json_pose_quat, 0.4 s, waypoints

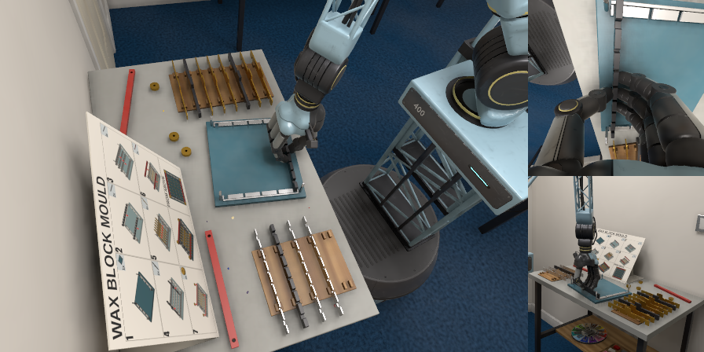R 451 -172 845, 8 -2 -100, 95 -31 9, 2, tips 0 -16 175, 30 10 178, 0 10 178, -30 10 178. Camera 836 243 1610, -32 -40 -86, -88 46 11
{"arm": {"position": [0.451, -0.172, 0.845], "rotation": [0.033, 0.809, 0.586, 0.027], "gripper": 0.002, "thumb": [0.000, -0.016, 0.175], "index": [0.030, 0.010, 0.178], "middle": [0.000, 0.010, 0.178], "ring": [-0.030, 0.010, 0.178]}}

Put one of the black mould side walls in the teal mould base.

{"arm": {"position": [0.451, -0.172, 0.839], "rotation": [0.033, 0.805, 0.592, 0.026], "gripper": 0.000, "thumb": [0.000, 0.003, 0.167], "index": [0.030, -0.003, 0.173], "middle": [0.000, -0.001, 0.173], "ring": [-0.030, -0.002, 0.173]}}
